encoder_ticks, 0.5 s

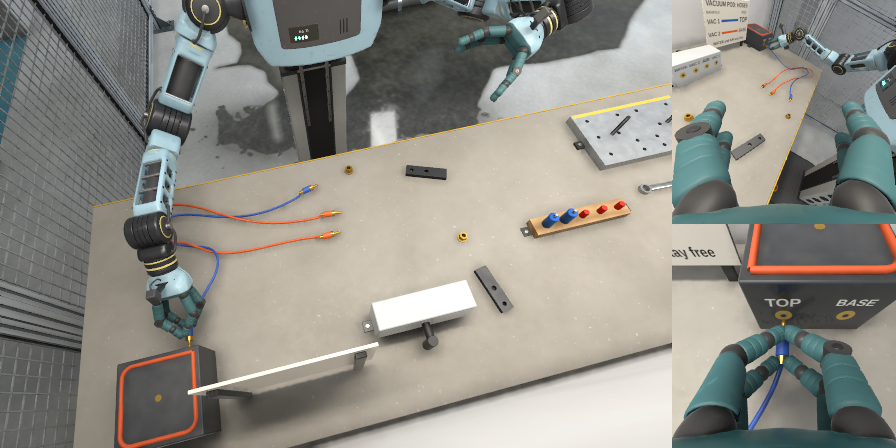R joints 28 39 -9 73 -137 51 -95, 664 -442 60, 74 0 -67, 0 -100 0, 0, tips 19 -4 130, 19 6 131, -19 7 130, -19 -12 130. L joints -26 52 52 120 -47 90 -126, 338 302 284, 24 -91 -35, -87 -36 34, 112, tips 19 66 131, 19 -66 131, -19 -66 131, -19 66 131. Torso joints 729. Base. Camera 889 -138 828, -44 8 -89, 24 97 -3
2368,2495,1940,2881,491,2629,973,0,19,-4,130,19,6,131,-19,7,130,-19,-12,130,1750,2636,2637,3410,1508,3075,617,112,19,66,131,19,-66,131,-19,-66,131,-19,66,131,729,0,0,2048

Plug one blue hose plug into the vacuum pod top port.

2415,2482,1922,2828,496,2629,951,0,19,19,116,19,-28,106,-19,-24,108,-19,19,110,1750,2636,2637,3410,1508,3075,617,112,19,66,131,19,-66,131,-19,-66,131,-19,66,131,729,0,0,2048
